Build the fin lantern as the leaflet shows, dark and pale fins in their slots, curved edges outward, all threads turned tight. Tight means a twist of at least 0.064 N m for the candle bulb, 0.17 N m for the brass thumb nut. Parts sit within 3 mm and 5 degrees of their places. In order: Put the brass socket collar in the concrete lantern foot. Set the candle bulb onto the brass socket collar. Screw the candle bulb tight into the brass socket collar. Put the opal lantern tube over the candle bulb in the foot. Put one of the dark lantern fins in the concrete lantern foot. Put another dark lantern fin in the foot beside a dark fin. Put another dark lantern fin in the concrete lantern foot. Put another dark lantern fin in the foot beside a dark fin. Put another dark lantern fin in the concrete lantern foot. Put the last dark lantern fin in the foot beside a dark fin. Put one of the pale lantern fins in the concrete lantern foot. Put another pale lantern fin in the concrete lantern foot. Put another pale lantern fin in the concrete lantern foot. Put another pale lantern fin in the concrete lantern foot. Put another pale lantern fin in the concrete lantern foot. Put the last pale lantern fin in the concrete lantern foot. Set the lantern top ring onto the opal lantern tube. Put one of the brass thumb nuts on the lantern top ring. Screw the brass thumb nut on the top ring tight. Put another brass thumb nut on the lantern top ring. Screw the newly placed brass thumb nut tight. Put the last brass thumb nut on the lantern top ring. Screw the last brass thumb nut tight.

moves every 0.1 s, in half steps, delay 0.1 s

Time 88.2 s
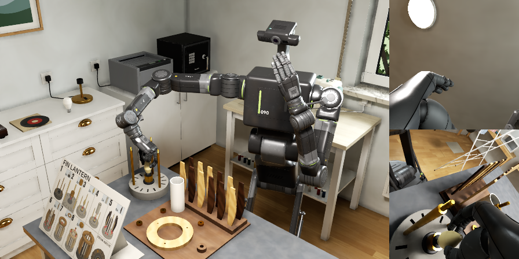C527 R444729627491600498591507459023t513527624i523566625m506566625r490543556l478542551e458658700 L578610608466448578521576561096t515512623i521394624m504394625r487393622l472396602e621727600

hold
hold
hold
Rt504512497i500497499m500496499
Rt501504500i500499500m500499500
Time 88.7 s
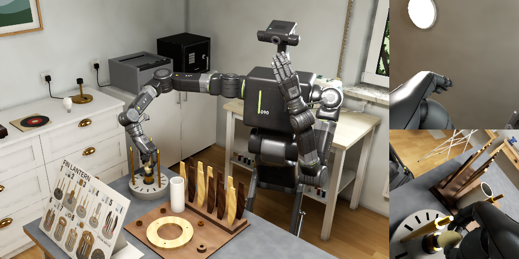C527 R444729627491600499583507445024t514527624i523566625m506566625r490543556l478542551e459659703 L578610608466448578521576561096t515512623i521394624m504394625r487393622l472396602e621727600

Rt500499500i500501500m500501500
R505498502t500499500m500501500
Rt500499500i500502500m500502500
Rt501499500i500503500m500503500
Rt501494500i500506500m500506500r500499501l500499501
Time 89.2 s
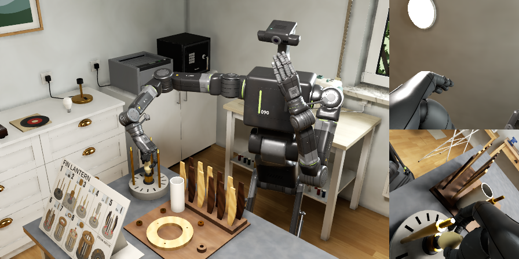C527 R445729627491600499584507445028t513525625i523568625m505568626r490543556l478542551e459659704 L578610608466448578521576561096t515512623i521394624m504394625r487393622l472396602e621727600

Rt502493499i500506500r500499502l500499504
Rt501495499m501504499r500498506l500499503
Rm501502500r500499504l501498506
R502498499500494500500t501500500r500498504l500500503
R503498501500470500500r500498503l500500503
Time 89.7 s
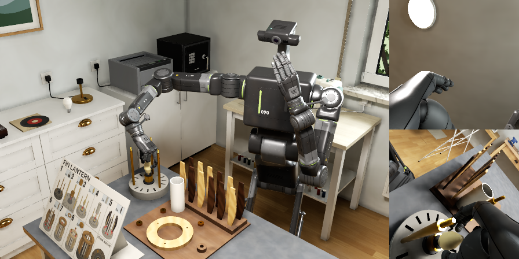C527 R444729627490600498584507446040t514519624i524574625m506574625r490541561l478539556e459659704 L578610608466448578521576561096t515512623i521394624m504394625r487393622l472396602e621727600

R501498502501438502500r500499503l500500502
R500498500501408502500e483494427
R499498498500390500500r500500502
R499496498502382499500r500500502l501500501
R500498500502380499500e495492424
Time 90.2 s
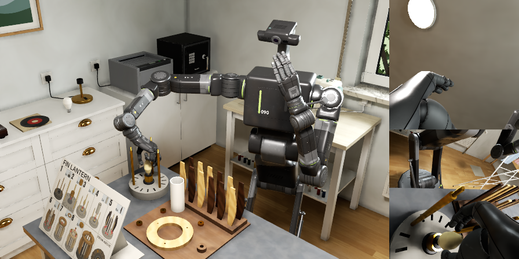C527 R444729627493599492599508512040t515519624i523574625m506574626r490539565l478539559e457658691 L578610608466448578521576561096t515512623i521394624m504394625r487393622l472396602e621727600

R500496500502380499500r500501501
R500496500501378502500
R500496500501378502500
R500496500501380502500e503484478
R499498498503380501500
